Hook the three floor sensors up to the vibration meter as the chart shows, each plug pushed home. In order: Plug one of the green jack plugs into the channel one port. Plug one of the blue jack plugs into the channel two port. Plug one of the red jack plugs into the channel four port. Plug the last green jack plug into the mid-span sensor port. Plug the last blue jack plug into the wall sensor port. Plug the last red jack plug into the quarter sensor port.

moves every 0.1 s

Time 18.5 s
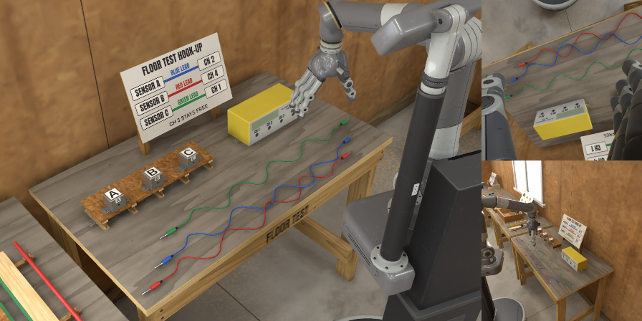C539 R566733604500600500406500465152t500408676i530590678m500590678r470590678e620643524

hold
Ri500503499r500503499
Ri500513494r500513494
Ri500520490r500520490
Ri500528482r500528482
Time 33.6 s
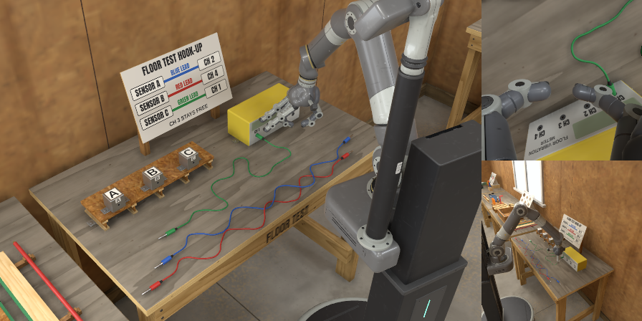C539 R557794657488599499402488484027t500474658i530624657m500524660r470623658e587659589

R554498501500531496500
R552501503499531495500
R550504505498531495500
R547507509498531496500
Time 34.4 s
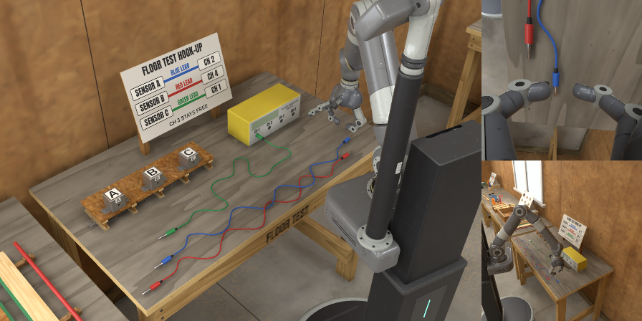C539 R597799664499600500427500568027t500474658i530625657m500524660r470623659e589661594

R511525504500507499500e496514517
R503517501
R500505500
hold
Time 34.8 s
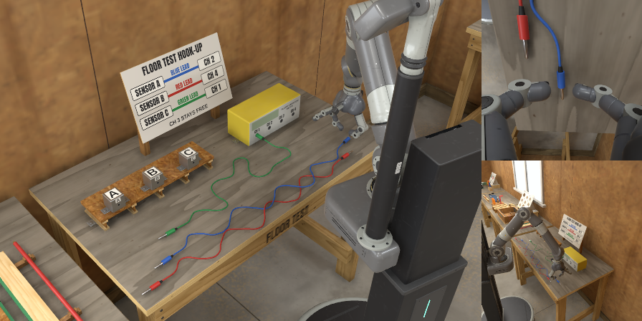C539 R600806665500600500432500573027t500474658i530625657m500524660r470623659e588666599

hold
R500510501500495500500
R500520501500491500500
R501524501500493500500
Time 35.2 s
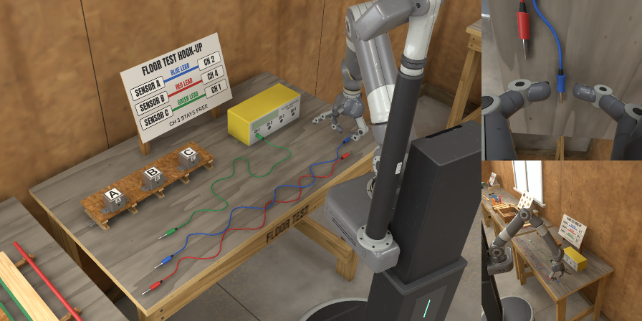C539 R600811665500600500427501568027t500474658i530625657m500524660r470623659e588668601

R500521500501496501500t500504500m500496500r500502498
R500516499t500505500m500495500
R501511500m500495500
R500506500t500504500m500495500
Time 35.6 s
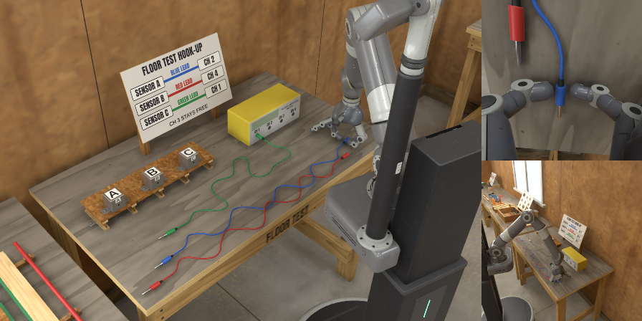C539 R601818665500600500424500565019t500478658i530625657m500520660r470622659e589671606

R500502500500500500500t500503500m500495500
Rm500495500
Rt500503500m500495500
Rt500503500m500495500
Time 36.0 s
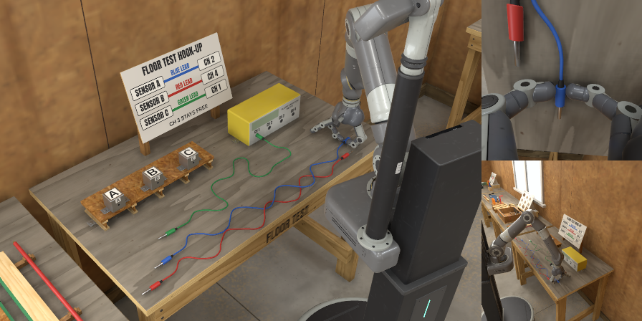C539 R601819666500600500424500565011t500480658i530625657m500515660r470622660e589671606

Rt500499500m500499500
Rt500505497i500497503m500491495r500501499
Rt500511493i500493506m500482488r500497502
R500499499t500516490i500493506m500476483r500494505
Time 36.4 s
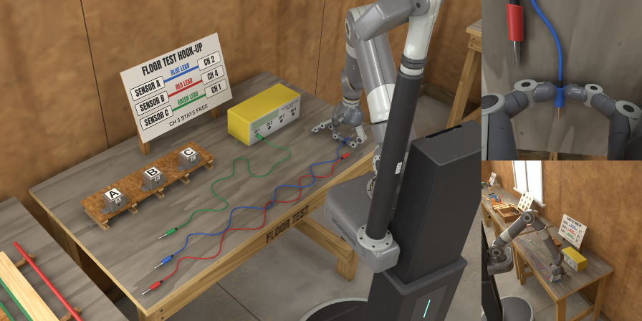C539 R601819666500600500424500565007t500481657i530622659m500512659r470621661e589671606

R499489499t500515491i500492506m500478485r500492506
R499477499500499500500t500516492i500492506m500477486r500492506
R495468498500494500500i500492506r500495504
R489462496500489501500i500492505r500498501
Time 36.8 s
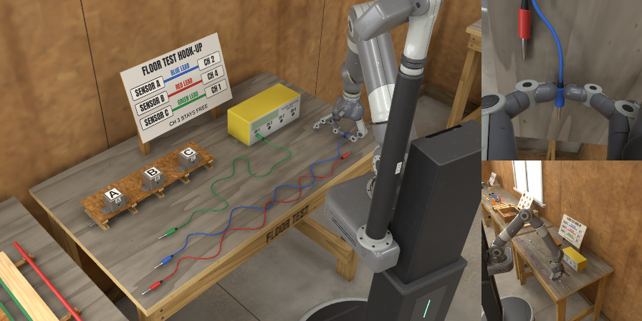C539 R599810665499600501422499562006t500483657i530613666m500512658r470608670e590666600

R483455494501484501500t500515491i500492505
R478449493501479502500i500492505m500476485
R474446491500475502500i500492505r500496502
R472448491500473503500i500492504r500494503
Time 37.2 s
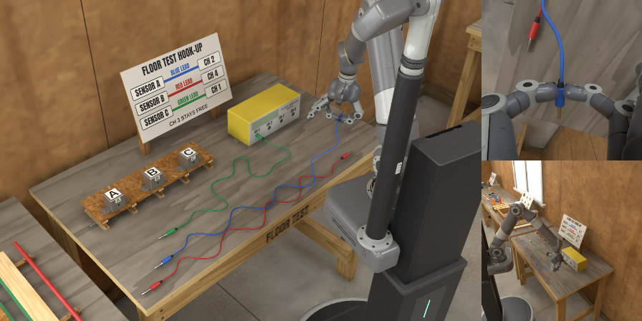C539 R590788662496600502407496535006t500483657i530603672m500512659r470607670e594655585

R469457492500472503500
R466470493500471503500i500496502r500494503
R462490497499470504500i500496502r500494503e495501500
R460509499498470504500
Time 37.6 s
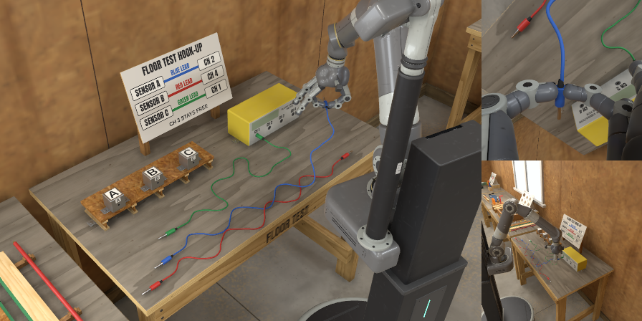C539 R575775658491600500401491491006t500483657i530597675m500512659r470600674e596651578

R459529501499471503500r500495502
R461542503499473503500
R462549504499474503500
R464550504499476504500
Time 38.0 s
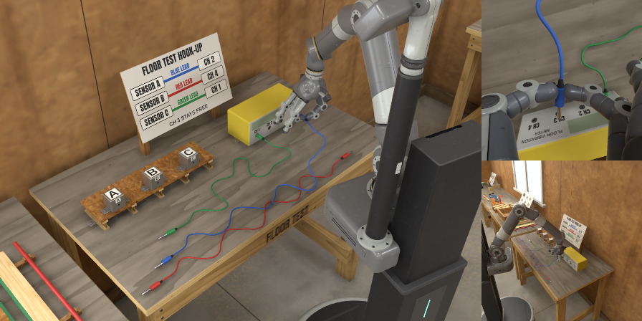C539 R558791659488599493414486451006t500483657i530595676m500512659r470595676e589660591

R467546505499480503500
R471539507499483502500
R476530510500489502500
R482521512
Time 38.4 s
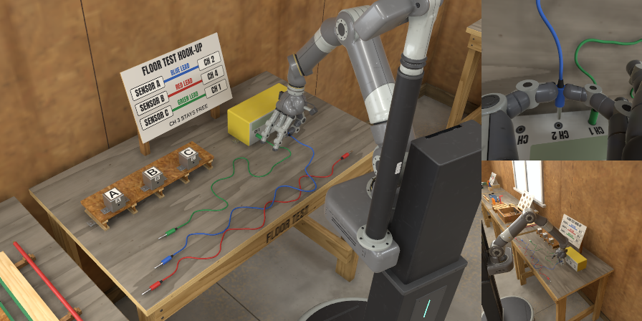C539 R545809662488598487430482431006t500483657i530595677m500512659r470595676e583673605

R491510508501499501500
hold
hold
hold
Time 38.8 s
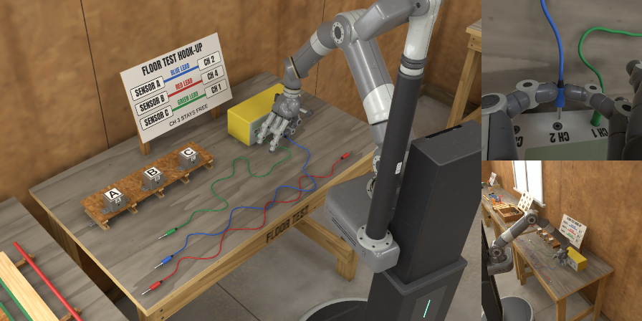C539 R542811664488598487431482430006t500483657i530595677m500512659r470595676e582676607

R498500504500501500500
R495499507500502500500
R494499507
R494500506
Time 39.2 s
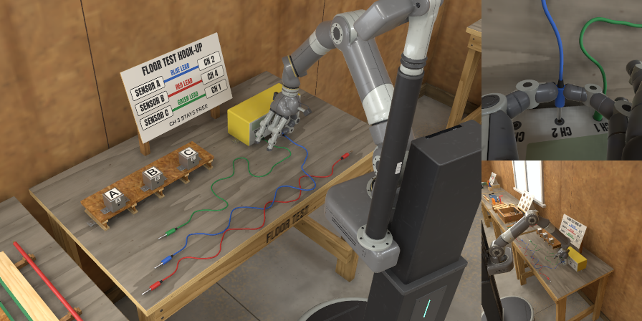C539 R540811666487598488430482431005t500483657i530595677m500512659r470595676e581677608

R494500506
R494500507
R495500507
R495499506
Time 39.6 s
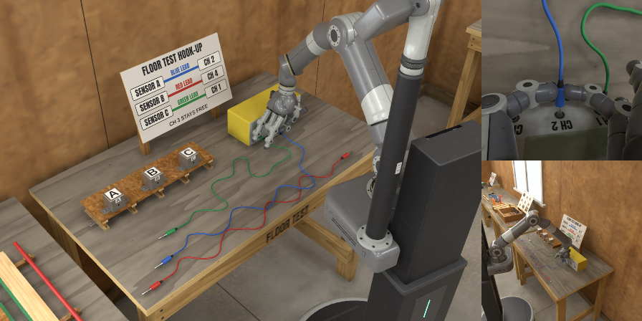C539 R538811669488598488430482431006t500483657i530595677m500512659r470595676e579679610

R495499507
R494499508
R496499506e495502500
R498499503
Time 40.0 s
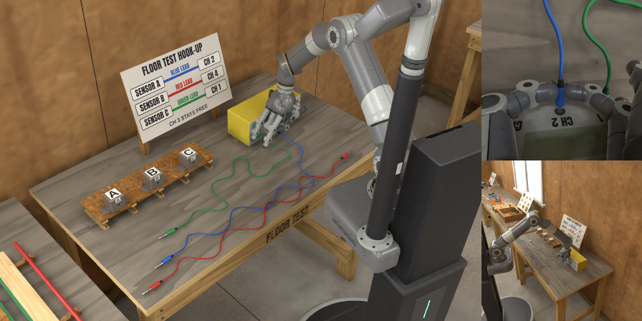C539 R537811670487598488430482431005t500483657i530595677m500512659r470595676e578680610

R499499502
hold
hold
Rt500508496m500487494
Rt500501500m500499500
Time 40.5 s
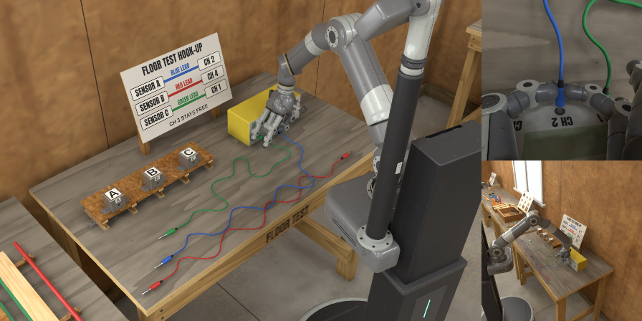C539 R537811670487598488430482431006t500483657i530595677m500512659r470595676e578680610

Rt500498500m500501500
Rt500497499m500502499
Rm500501499
Rt500498500m500501499
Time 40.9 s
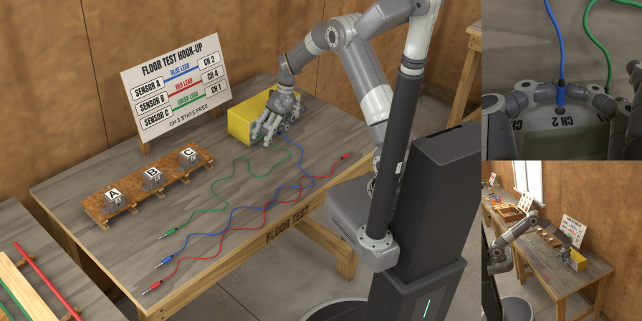C539 R537811670487598488430483430012t500480657i530595677m500515660r470595676e578680610

Rt500499500
hold
R499499501499500499500
R500499499499498499500
R501499496499496500500
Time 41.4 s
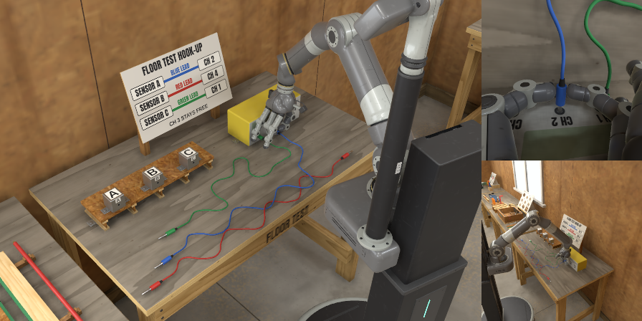C539 R537811670488599488432483428013t500480657i530595677m500516659r470595676e578680610

R503499494499495500500
R504499494500495500500t500505501i500530480m500496501r500530481
R503500496500496500500
R502500497m500496501
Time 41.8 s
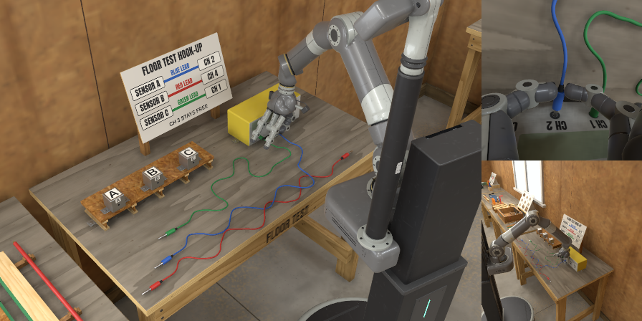C539 R538811668488598487437482424006t500483658i530620661m500513660r470620661e579679609

R501500499500499500500t500499500m500495500
Rt500498500m500495500
Rt500500499m500499499
Rt500506497i500497503m500494495r500498501
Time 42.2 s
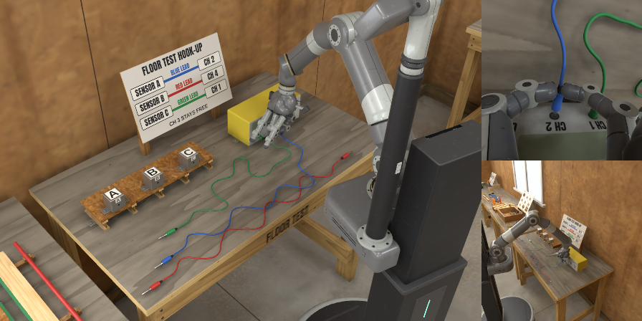C539 R538811667488598487438482424004t500482658i530624657m500510660r470624657e580679609

Rt500509496i500493506m500490493r500494505
R499499501r500490508
R497499503t500509496i500492506r500492506
R495499506t500510494i500492506m500487493r500494504
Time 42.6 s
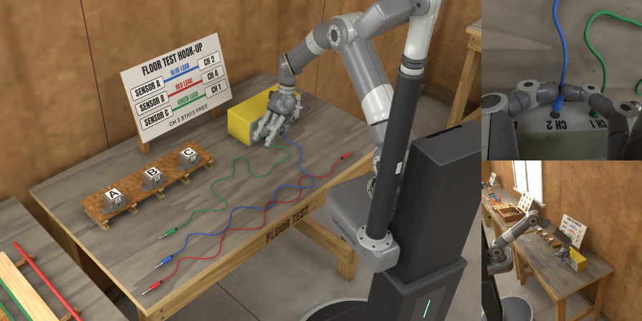C539 R538811668489598487438482424002t500484658i530616664m500509659r470610669e579679609

R494499507t500512493i500492506m500485491r500498502
R492499507t500513492i500492505m500482489
R491498509t500514491i500492505m500480487r500502499
R491499509t500516490i500492505m500476484
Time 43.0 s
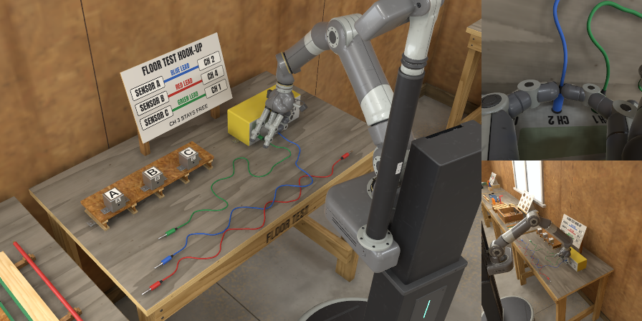C539 R536811670489598486438482424002t500484658i530607670m500510659r470609670e578681610

R491499508t500517489i500492505m500475483r500499501
R494498505i500492505
R497499501t500517489i500494503m500474483
R499499500
